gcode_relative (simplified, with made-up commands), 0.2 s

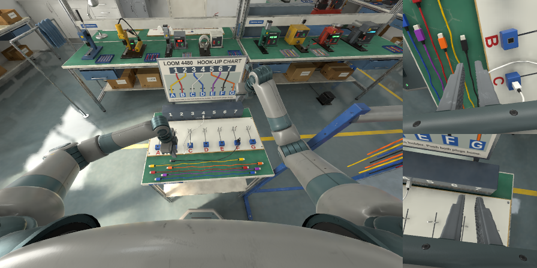R 761 -229 1062, 50 3 -87, 7 -100 0, 19. L 487 154 891, 0 -8 -100, 100 -3 1, 19. Base. Head 0 54. Camera 129 1 1594, 58 0 -82, 0 -100 0

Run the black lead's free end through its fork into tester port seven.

T2 G91 G1 X-2.0 Y16.2 Z-20.0 A1.7 B0.3 C-0.2 S18.9
